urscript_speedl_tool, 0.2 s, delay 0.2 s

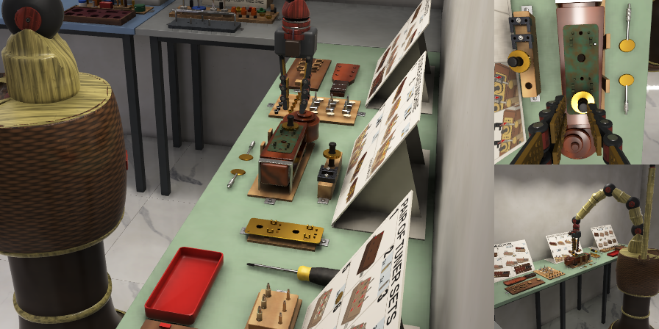R 112 619 1487, 1 100 -1, -97 1 25, 28. Camera 779, 0 47 88, 100 0 0

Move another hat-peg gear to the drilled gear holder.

speedl(in_tool([-0.001, 0.000, 0.002, 0.00, 0.00, 0.00]), a=5)
rq_move(200)
